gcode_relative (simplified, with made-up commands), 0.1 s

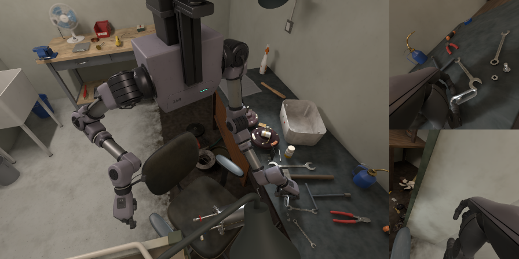R 245 -393 977, 0 0 -100, 90 -44 0, 25, tips 15 18 109, 23 74 110, 5 43 74, -11 40 66, -27 38 60. L 468 342 757, 1 0 -100, -62 -79 0, 9, tips 15 -28 108, 22 -60 109, 5 -44 69, -11 -40 61, -27 -38 55. Base. Camera 648 -269 1818, -62 29 -73, 48 87 -6

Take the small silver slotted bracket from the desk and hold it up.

T1 G91 G1 X0.0 Y0.0 Z0.0 A0.0 B0.0 C0.0 S25.1
T2 G91 G1 X-1.5 Y2.0 Z2.1 A0.0 B0.0 C0.0 S0.0
T2 M100 (middle) 0.0 0.0 -1.1
T2 M100 (little) 0.0 -1.0 -1.7
